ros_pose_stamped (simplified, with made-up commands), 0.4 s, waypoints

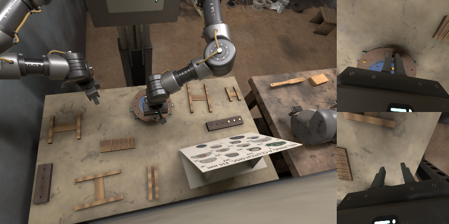R 299 -251 112, 0 0 -100, -94 -34 0, 43. L 435 22 69, 0 0 -100, -4 -100 0, 9. Base. Camera 803 -69 878, -42 18 -89, 22 97 9
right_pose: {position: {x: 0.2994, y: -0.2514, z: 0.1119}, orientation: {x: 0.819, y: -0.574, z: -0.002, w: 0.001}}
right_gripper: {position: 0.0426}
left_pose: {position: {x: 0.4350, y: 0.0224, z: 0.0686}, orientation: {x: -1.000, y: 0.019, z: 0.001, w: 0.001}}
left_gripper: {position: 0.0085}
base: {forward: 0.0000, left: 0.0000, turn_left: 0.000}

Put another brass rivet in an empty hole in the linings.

right_pose: {position: {x: 0.2994, y: -0.2516, z: 0.1119}, orientation: {x: 0.819, y: -0.574, z: -0.002, w: 0.000}}
left_pose: {position: {x: 0.4349, y: 0.0222, z: 0.0594}, orientation: {x: -1.000, y: 0.019, z: 0.000, w: 0.000}}
left_gripper: {position: 0.0000}
